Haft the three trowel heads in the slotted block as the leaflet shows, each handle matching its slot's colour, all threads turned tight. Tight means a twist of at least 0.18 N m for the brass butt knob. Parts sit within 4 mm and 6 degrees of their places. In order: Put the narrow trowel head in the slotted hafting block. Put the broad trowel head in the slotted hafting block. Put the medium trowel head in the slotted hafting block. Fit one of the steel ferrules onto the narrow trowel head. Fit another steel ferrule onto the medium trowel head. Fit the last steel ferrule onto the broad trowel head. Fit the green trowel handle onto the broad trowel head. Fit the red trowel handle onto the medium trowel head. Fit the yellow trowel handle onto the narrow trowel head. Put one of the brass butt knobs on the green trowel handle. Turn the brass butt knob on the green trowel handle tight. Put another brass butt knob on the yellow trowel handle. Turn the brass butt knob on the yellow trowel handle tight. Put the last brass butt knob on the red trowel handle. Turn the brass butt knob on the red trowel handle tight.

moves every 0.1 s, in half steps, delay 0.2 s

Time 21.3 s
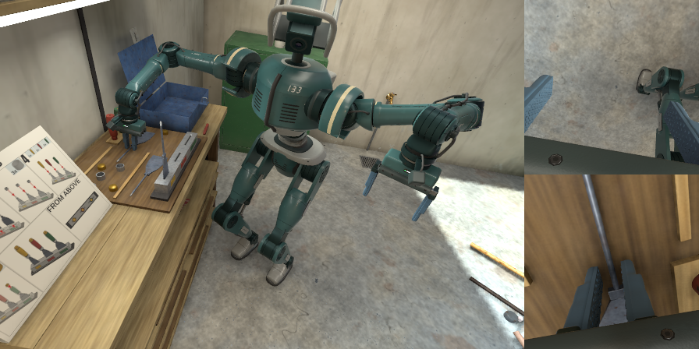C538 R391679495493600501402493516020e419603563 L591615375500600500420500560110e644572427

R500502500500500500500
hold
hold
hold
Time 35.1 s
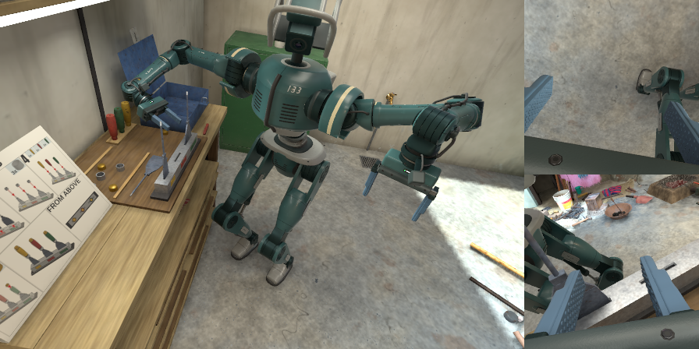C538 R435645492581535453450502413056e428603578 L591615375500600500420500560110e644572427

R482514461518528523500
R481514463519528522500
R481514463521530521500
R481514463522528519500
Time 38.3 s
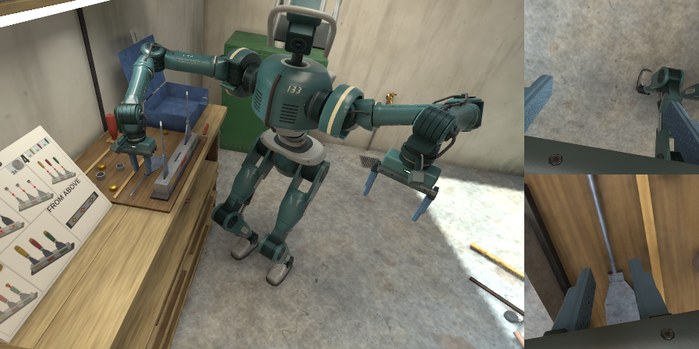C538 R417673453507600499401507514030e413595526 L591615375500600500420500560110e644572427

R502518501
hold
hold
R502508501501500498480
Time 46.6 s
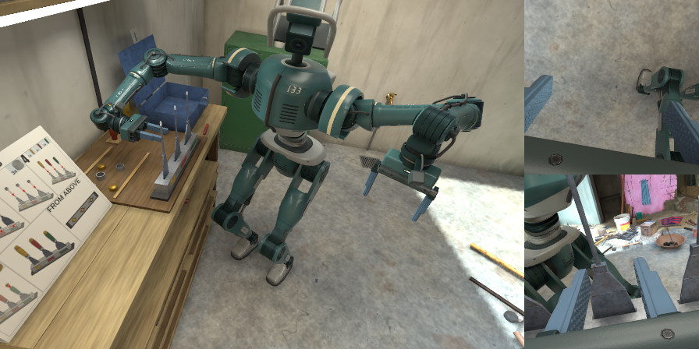C538 R431644468597514482482500402044e412603536 L591615375500600500420500560110e644572427

R458520461507534523500e499482513
R456518461510532522500
R456518461510532522500
R456518461512534523500
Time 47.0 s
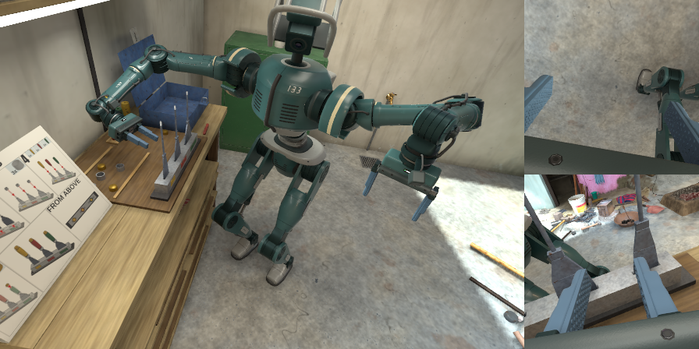C538 R423647461588529463462500408044e413601538 L591615375500600500420500560110e644572427

R457518463513534521500
R455516463513534519500
R453518464515534520500
R455518464516534518500
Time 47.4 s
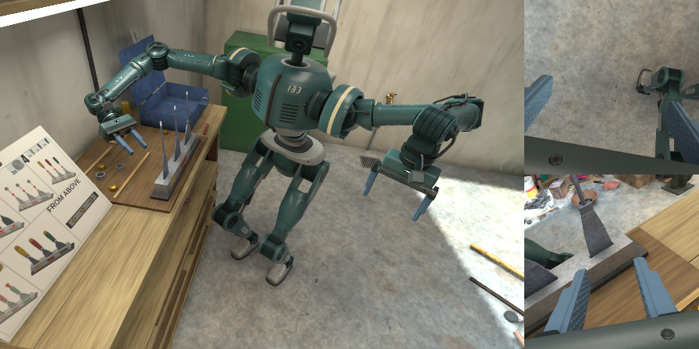C538 R414651453572545448441500419044e413598540 L591615375500600500420500560110e644572427

R456518467516532518500
R454516466519532517500
R454516466519532515500
R453518468520534513500e499492482
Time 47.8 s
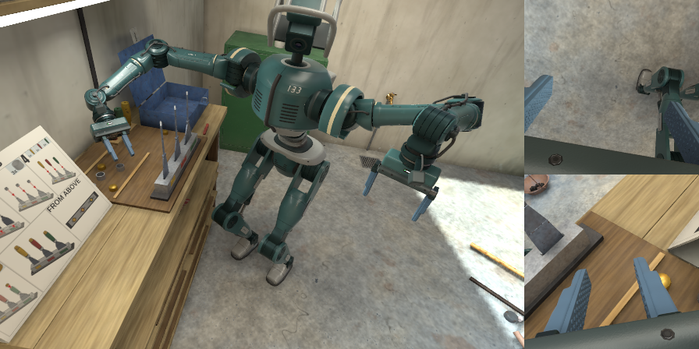C538 R403655445549562438422500438044e413595539 L591615375500600500420500560110e644572427

R453516468520534513500e498494475
R452516470523534512500
R454518471523532512500e501484459
R454520471522534510500e501492454
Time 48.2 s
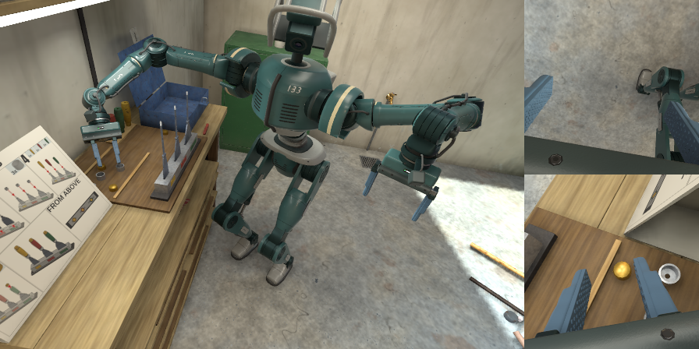C538 R393658438528575440409501458044e413593534 L591615375500600500420500560110e644572427

R457526474521532507500e502500452
R460530476519528506500e502508451
R471536482515522505500e502516457
R483534490510514502500e502514470
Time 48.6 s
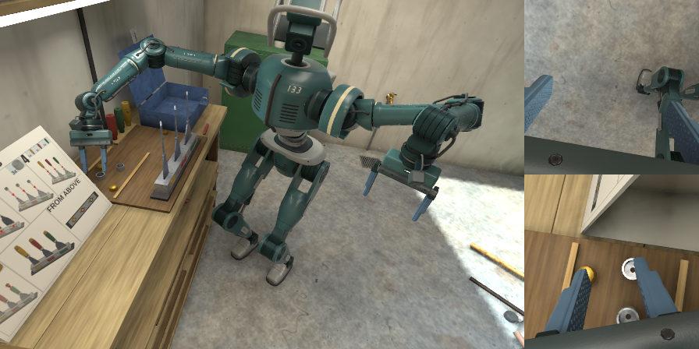C538 R385662433513583446403500477044e413592527 L591615375500600500420500560110e644572427

R493524497e501512487
Re500506496
hold
hold
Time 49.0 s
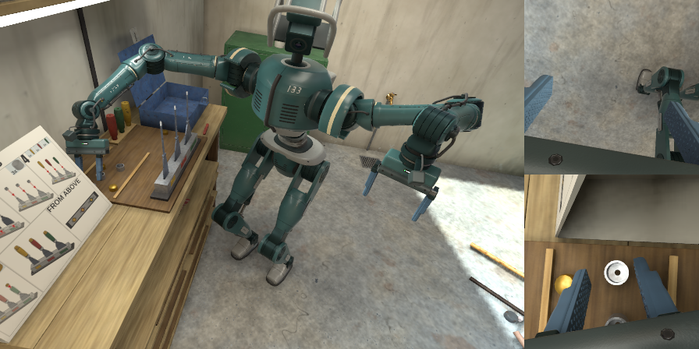C538 R382668431507587451401500485044e413595520 L591615375500600500420500560110e644572426

hold
R498510499
R496520498
R498532499
R497538501
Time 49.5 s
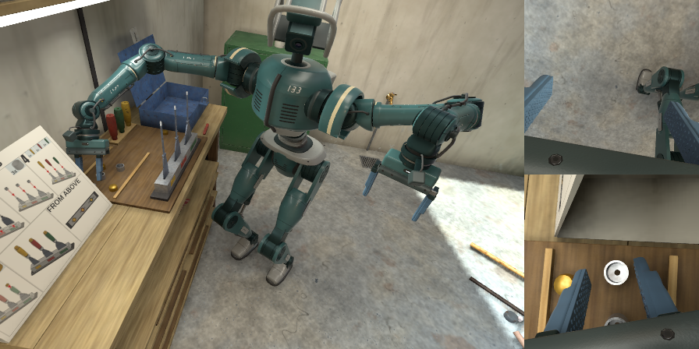C538 R381669431507587450401500485044e413596519 L591615375500600500420500560110e644572427

R500534500
R500524500
R500512500
R500504500
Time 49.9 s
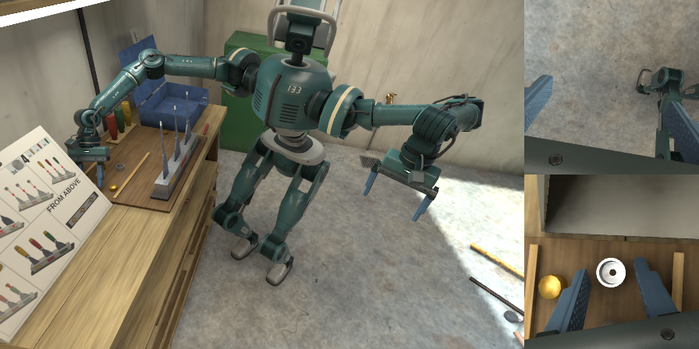C538 R381676431507587451401500485044e413599518 L591615375500600500420500560110e644572426

hold
hold
R500500500500500500460
R500500500500500500460
R500500500500500500461
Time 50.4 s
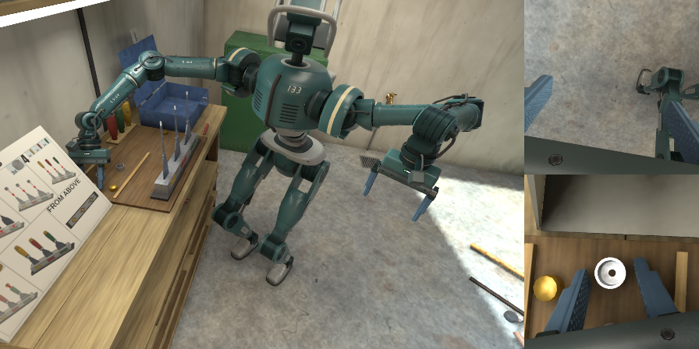C538 R381677431507587450401500485043e413600518 L591615375500600500420500560110e644572426

hold
hold
hold
hold
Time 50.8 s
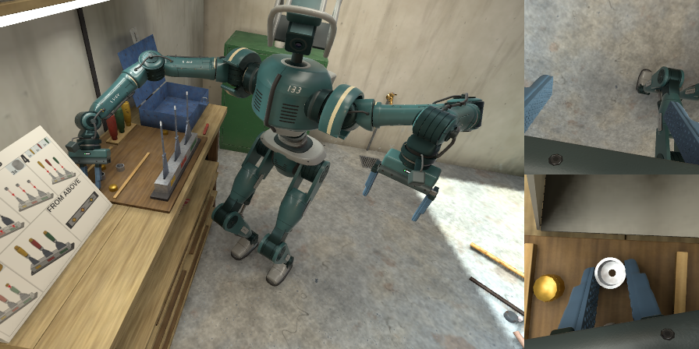C538 R381677431507587450401500485027e413600518 L591615375500600500420500560110e644572426

hold
R500486500
R500474500
R502466501
R507466503500498500500
R524456506500490500500
R540442514500482500500
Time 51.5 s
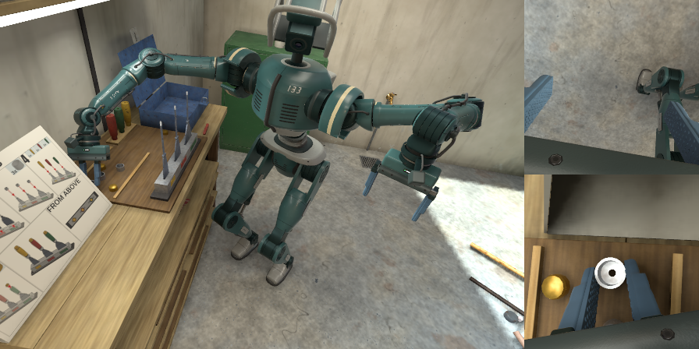C538 R381672431507587450401500485027e413597520 L591615375500600500420500560110e644572426

R557426519500474500500
R569414522501470498500
R574410525501468498500
R576408525500466500500
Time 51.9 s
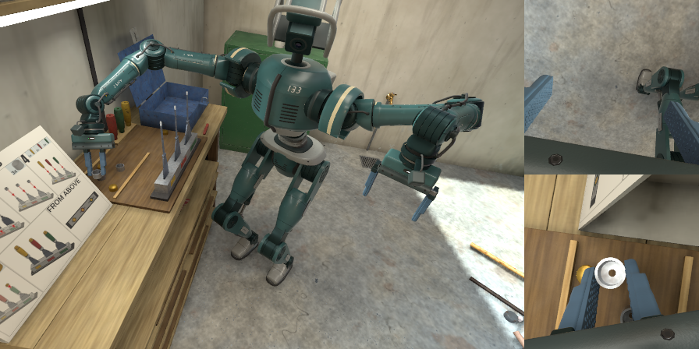C538 R391659434514587452404499472027e413589528 L591615375500600500420500560110e644572426

R576408525500466500500e508462532
R576408525501466498500
R574410526501466498500
R574408526500466500500
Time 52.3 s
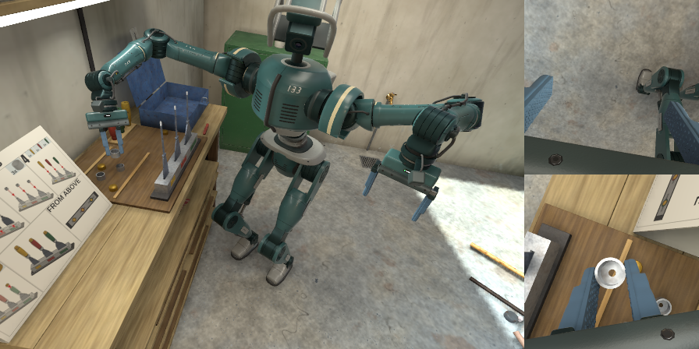C538 R407640439525587456413499450027e414582536 L591615375500600500420500560110e644572426

R576408525500466500500
R574410525503468499500
R566422523503470499500e510470502
R556438521501474498500e508474501
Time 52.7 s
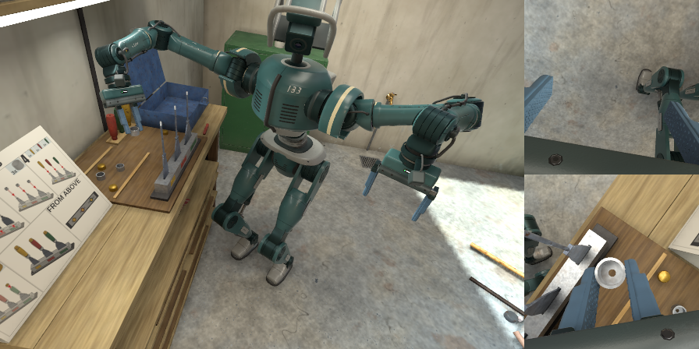C538 R420623444533587462426499433027e416578539 L591615375500600500420500560110e644572426

R540466514500482500500
R523488508500490500500
R510500502
hold
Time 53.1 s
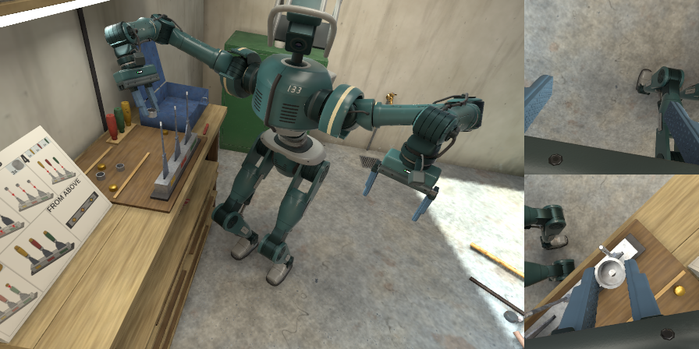C538 R433610448539587470439500421027e417573539 L591615375500600500420500560110e644572426

hold
hold
R510502493
R518502488
R523504484
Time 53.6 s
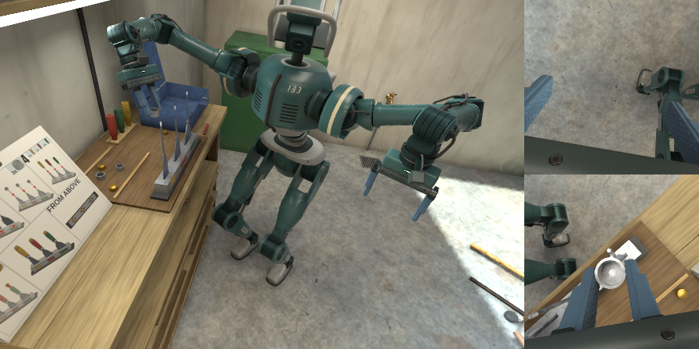C538 R433611448540587470440500420027e417574539 L591615375500600500420500560110e644572426

R523504484
R516508489
R506510496
R500512500
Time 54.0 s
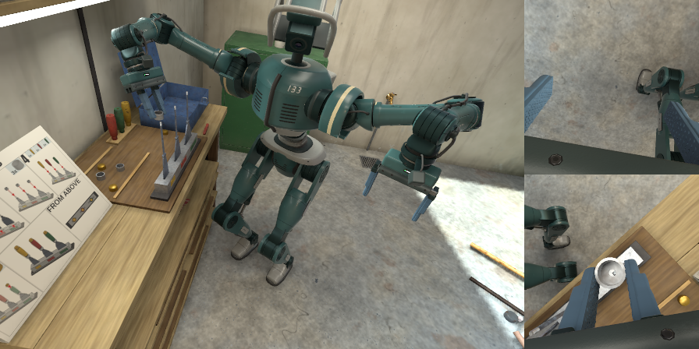C538 R438611445540587470440500420027e417573536 L591615375500600500420500560110e644572426

R498512499
R500510500
R500510500
hold
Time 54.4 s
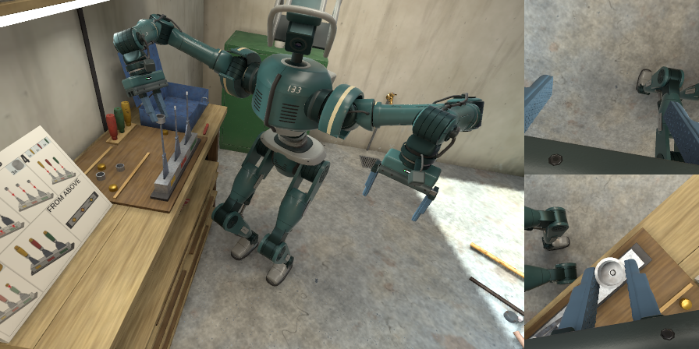C538 R438614445540587470440500420027e417574537 L591615375500600500420500560110e644572426

hold
hold
R503512499
R504528500
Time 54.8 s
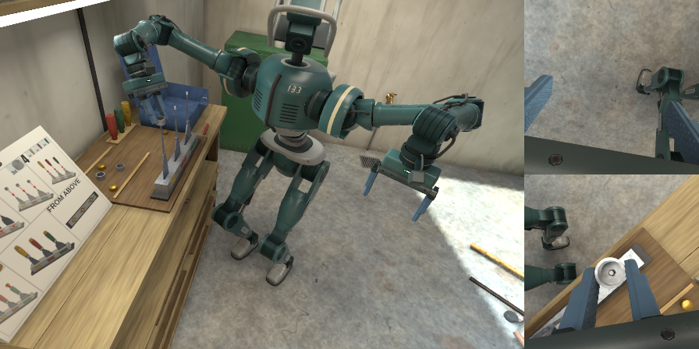C538 R438615445540587470440500420027e417574537 L591615375500600500420500560110e644572426

R504550500
R503566499e495516502
R502576501e496516500
R500576500498500499500
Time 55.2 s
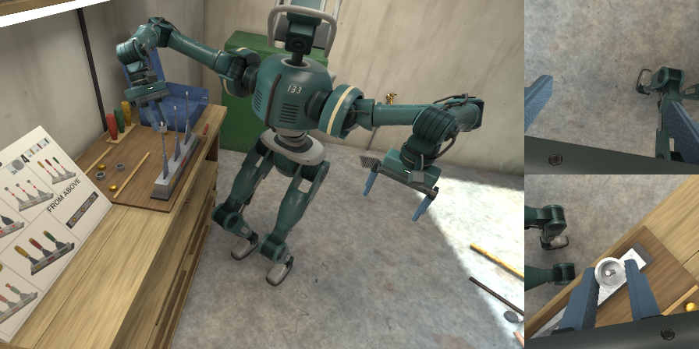C538 R439622445540587470440500420027e416576537 L591615375500600500420500560110e644572426

R500570500
R500560500
R500544500
R500528500
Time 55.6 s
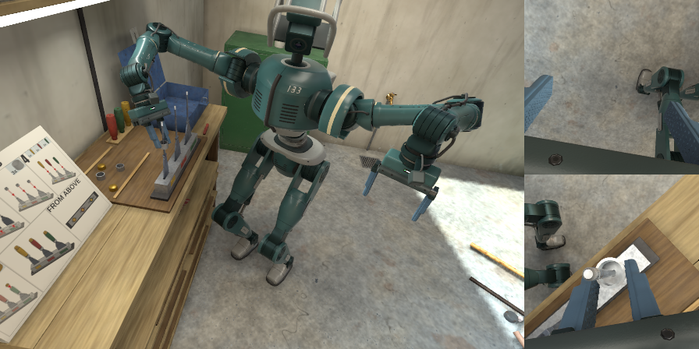C538 R439638445540587470440500420027e415580536 L591615375500600500420500560110e644572426

R500514500
hold
hold
hold
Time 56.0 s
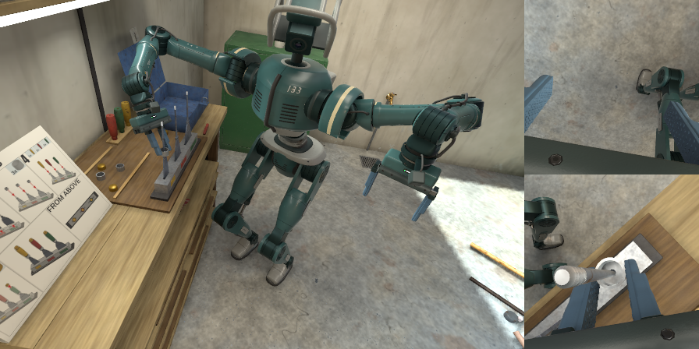C538 R439643445540587470440500420027e414583536 L591615375500600500420500560110e644572426

R500498500500500500512
hold
hold
hold
R500494500
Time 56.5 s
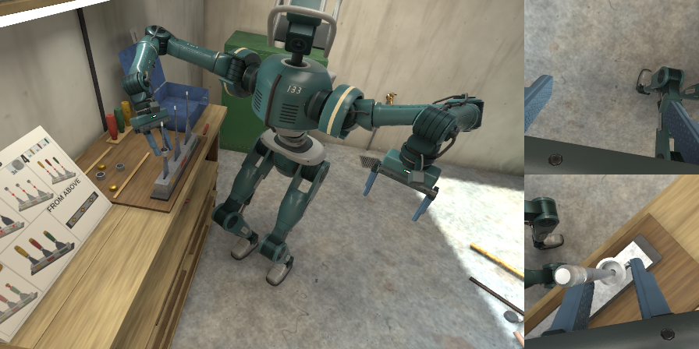C538 R439643445540587470440500420039e414583536 L591615375500600500420500560110e644572426

R500482500
R500460500
R500432500
R500412500e509468504
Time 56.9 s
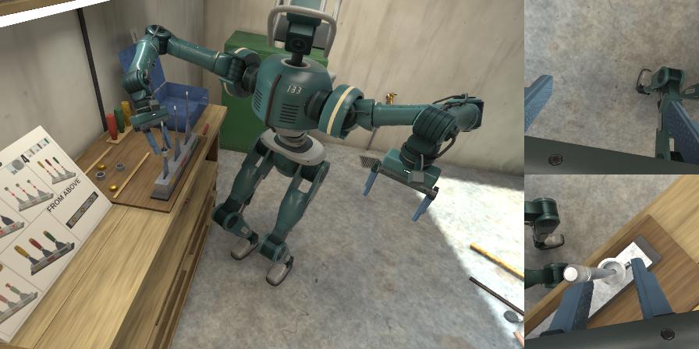C538 R439640445540587470440500420039e414582536 L591615375500600500420500560110e644572426

R500404500e511462500
R498416499
R496436500
R482470501502504501505
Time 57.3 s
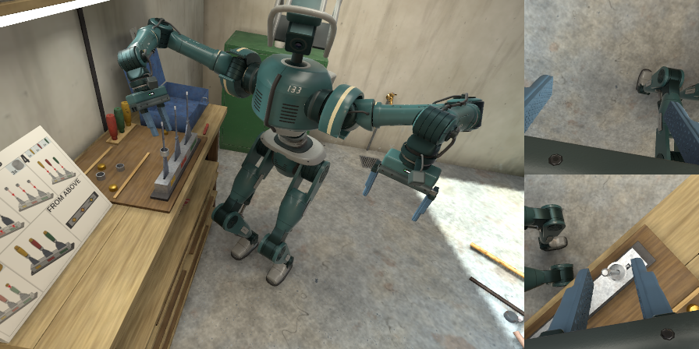C538 R439622445540587470440499420039e416577537 L591615375500600500420500560110e644572426

R465500500500510500500
R445532501501516498500
R427556502501520498500
R416570502500522500500
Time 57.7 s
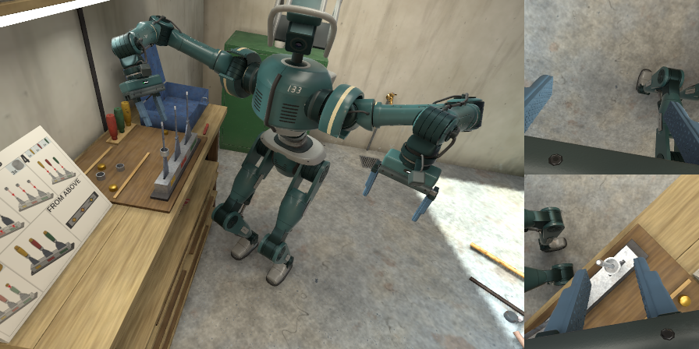C538 R434618445538587468436500423044e417575537 L591615375500600500420500560110e644572426

R411576502499522502500
R413576503500522500500e495524502
R413576503500524500500
R414572501500524500500
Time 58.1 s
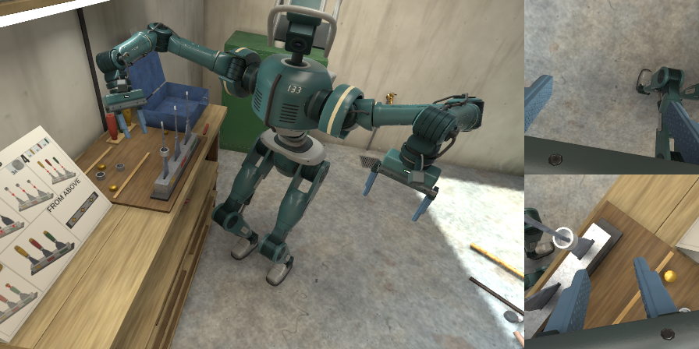C538 R417632445533587463425500434044e415581540 L591615375500600500420500560110e644572426

R411574502500524500500
R413576503499524502500
R415578504499524502500
R424576503500520500500
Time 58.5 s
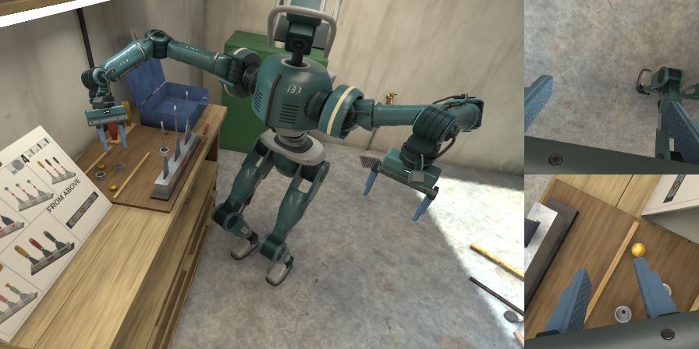C538 R396650446526586457414500449044e413588537 L591615375500600500420500560110e644572426

R440572502500516500500
R461560500499510502500
R480542500499506502500
R492524499
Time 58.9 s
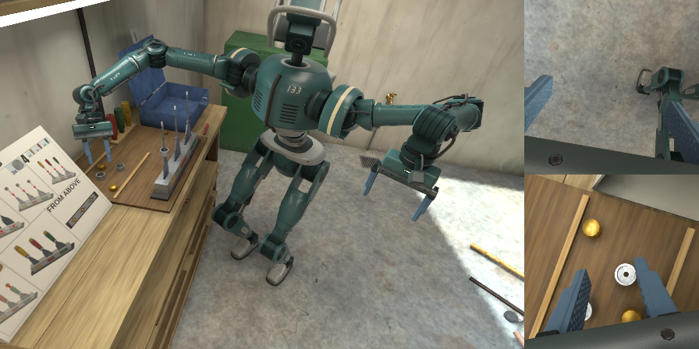C538 R383665447521587454409500459044e412596532 L591615375500600500420500560110e644572426

hold
hold
hold
hold
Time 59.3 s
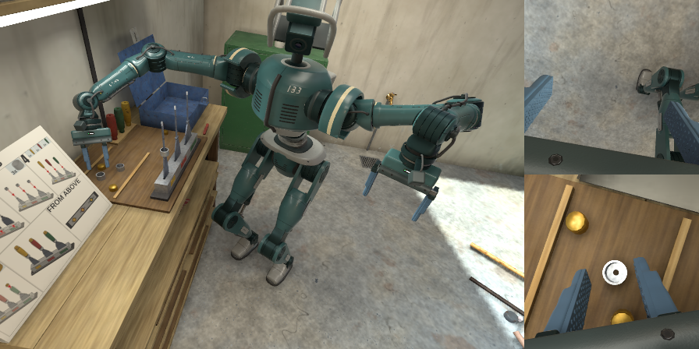C538 R382668447520586454408500460044e412597531 L591615375500600500420500560110e644572426

R500510500
R501522498e500500489
R501534498e499508487
R500538500
R499534502
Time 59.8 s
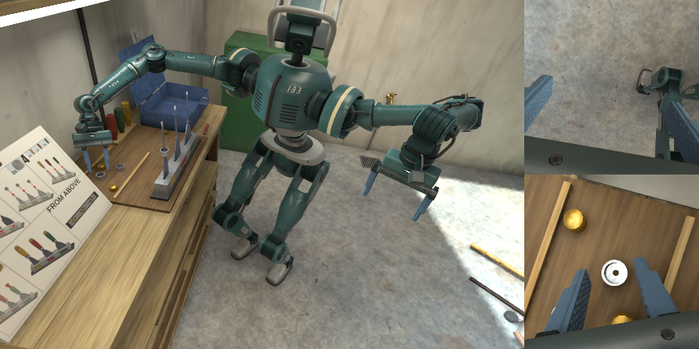C538 R382672447520587454408500460044e412598530 L591615375500600500420500560110e644572426

R500526500
hold
hold
hold
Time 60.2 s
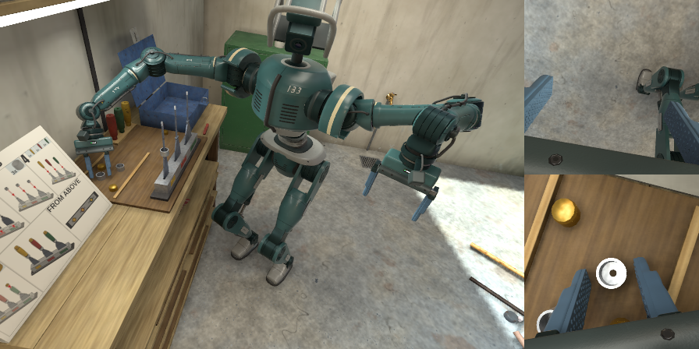C538 R382677447520587454408500460044e412600529 L591615375500600500420500560110e644572426

hold
R500500500500500500460
R500500500500500500460
R500500500500500500460
hold
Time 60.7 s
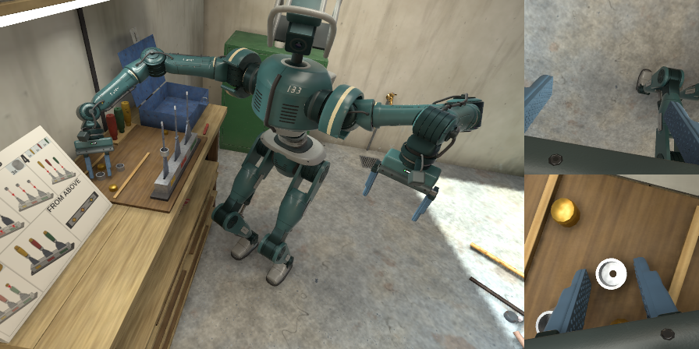C538 R382677447520587454408500460036e412601528 L591615375500600500420500560110e644572426

hold
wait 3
R500488500
R500476500
R502468501
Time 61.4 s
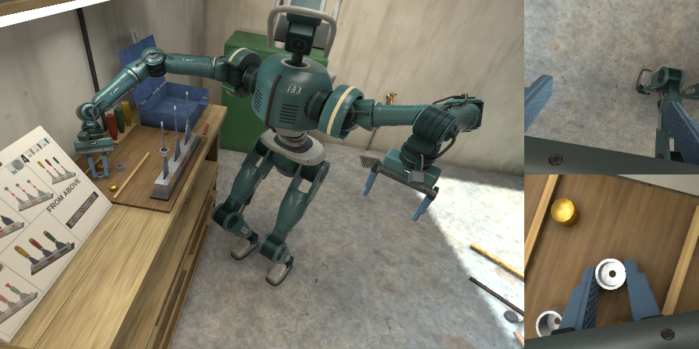C538 R382677447520587454408500460026e412601528 L591615375500600500420500560110e644572426

R505470504503496499500
R517462510500490500500
R535452516500480500500
R552436526500472500500
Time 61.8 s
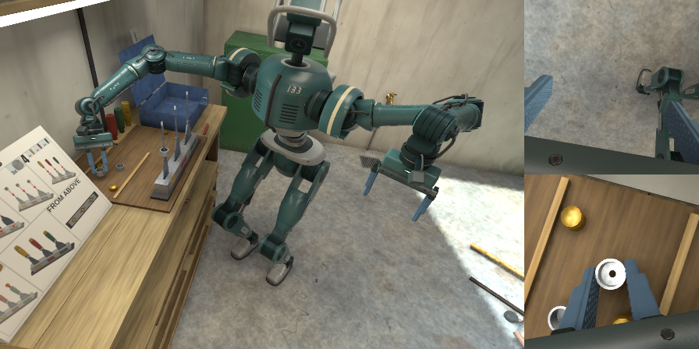C538 R382671447520587455408500460026e412598530 L591615375500600500420500560110e644572426

R563424530500466500500
R569420533500462500500
R570418534501460498500e508470536
R571418536501460498500
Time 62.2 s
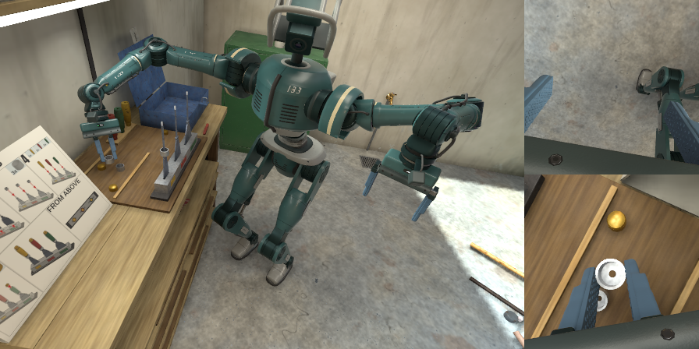C538 R392659452527587459417499444026e413593538 L591615375500600500420500560110e644572426

R571418538501460498500
R571420538500460500500
R570420536501460498500
R570418536501460498500
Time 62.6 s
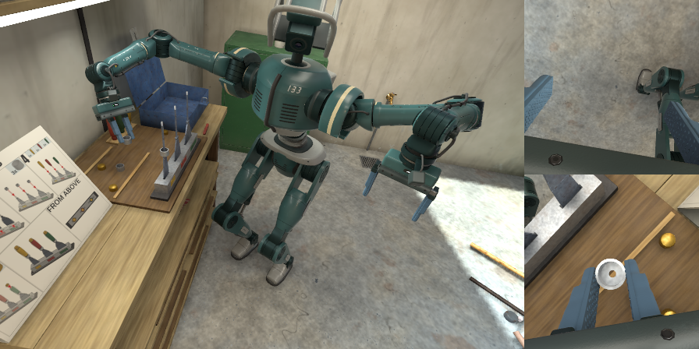C538 R407642459538587468436499423026e415588546 L591615375500600500420500560110e644572426

R569418537501460498500e507478510
R569420537500460500500e507474508
R566422534502462501500
R559434531503466499500
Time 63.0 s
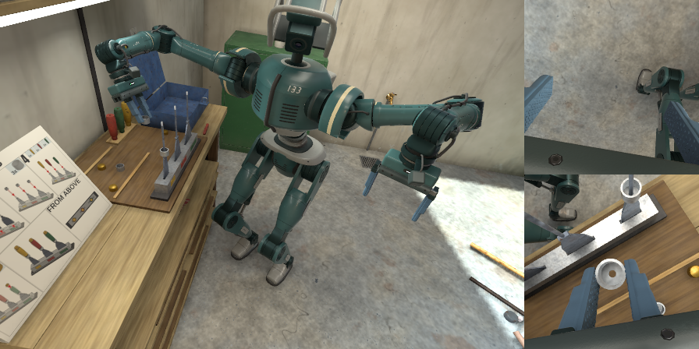C538 R422625466546587480460499408026e416584550 L591615375500600500420500560110e644572426

R549450527501472498500
R534474517501482498500
R519492511501488498500
hold
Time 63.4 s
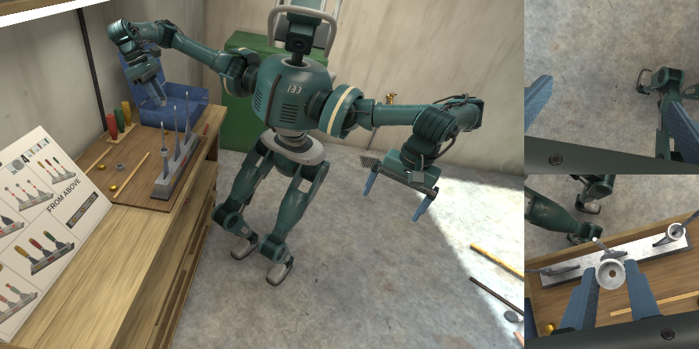C538 R434611473549587491483500401026e417580551 L591615375500600500420500560110e644572426

hold
hold
R512500499
R523502497
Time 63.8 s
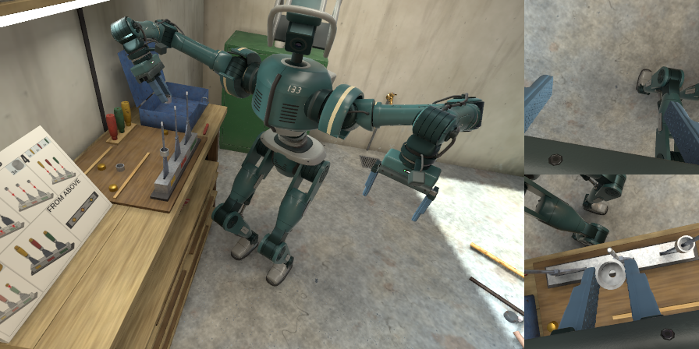C538 R436610474550587494489500401026e417580550 L591615375500600500420500560110e644572426

R530504496
R530504496
R521506496
R508510497
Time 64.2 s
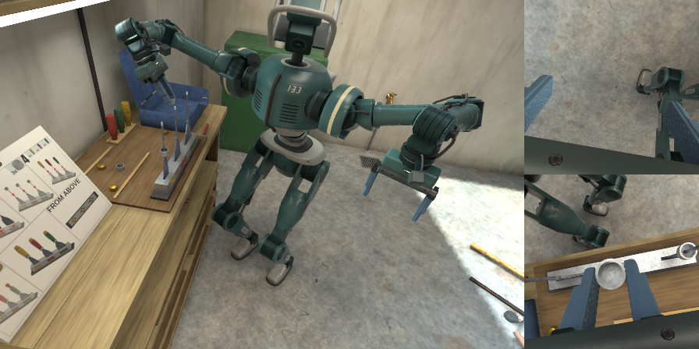C538 R441611473550587494488500401026e417580550 L591615375500600500420500560110e644572426

R501512498
R500512500
R499510502
R499510502
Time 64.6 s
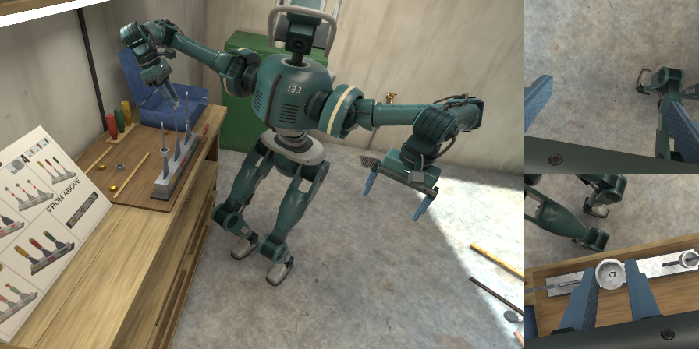C538 R443613473550586494488500401026e417581550 L591615375500600500420500560110e644572426

R500506500
hold
hold
hold
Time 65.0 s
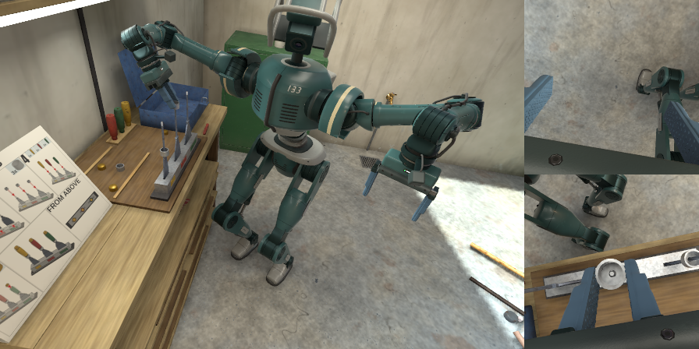C538 R443615473550587494488500401026e417581551 L591615375500600500420500560110e644572426

R500512500
R500528500
R500550500e499510506
R498566499e499514508
R500574500e498518505
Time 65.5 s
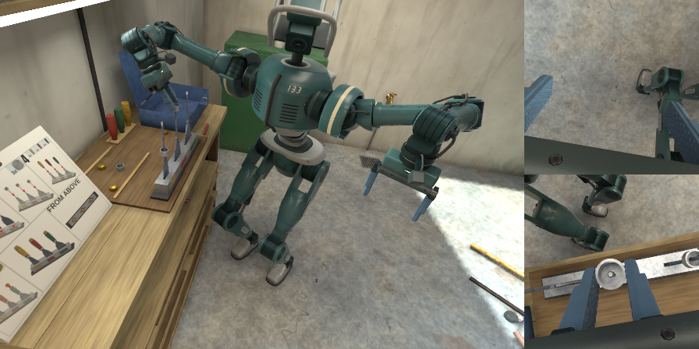C538 R443619473550586494489500401026e417583551 L591615375500600500420500560110e644572426

R500576500
R500572500
R500560500
R499544502
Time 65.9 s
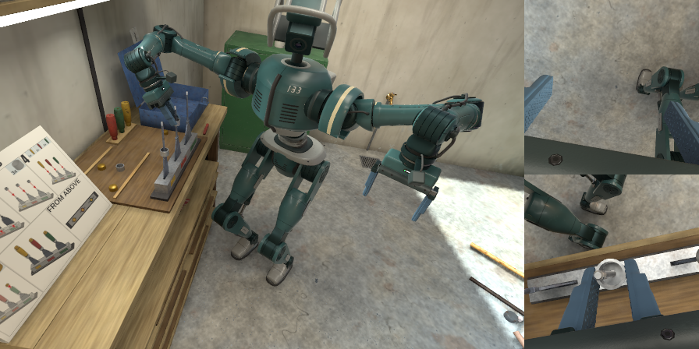C538 R443634473550586495488500401026e416587552 L591615375500600500420500560110e644572426

R500528500
R500512500
R500504500
hold
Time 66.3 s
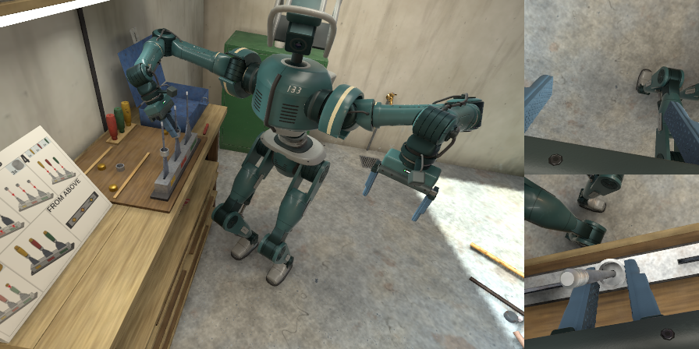C538 R443643473550587494488500401026e416589552 L591615375500600500420500560110e644572426

hold
R500500500500500500513
hold
hold
hold
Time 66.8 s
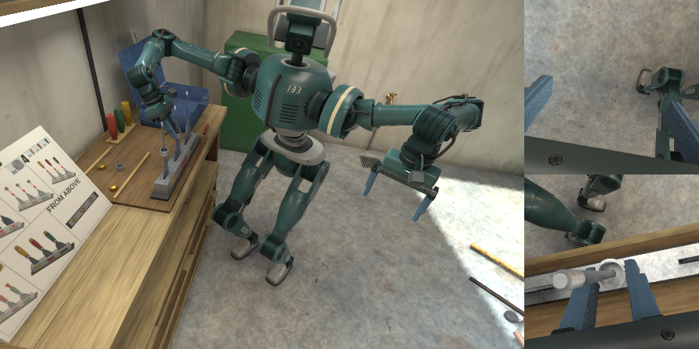C538 R443643473550587494488500401031e416589552 L591615375500600500420500560110e644572426

R500492500
R500482500
R500460500
R500436500
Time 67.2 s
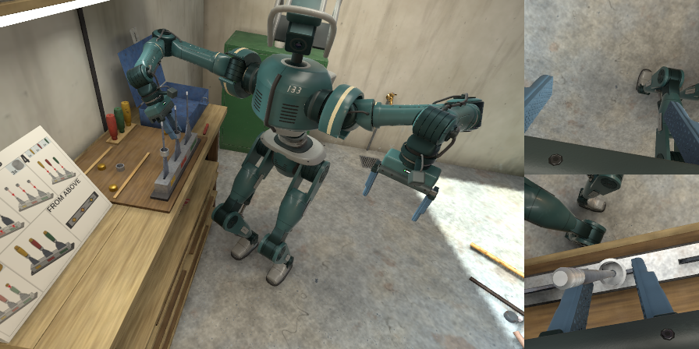C538 R443642473550587494488500401039e416588552 L591615375500600500420500560110e644572426

R500416500e505472502
R500406500
R498414499
R498434499500500500500
